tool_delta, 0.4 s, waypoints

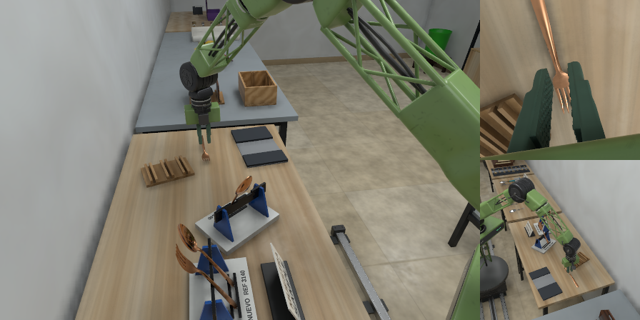R -128 548 943, 0 100 0, 98 0 21, 18. Base. Camera 582, -1 55 84, 100 1 0

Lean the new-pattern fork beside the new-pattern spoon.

R509495506500502500500
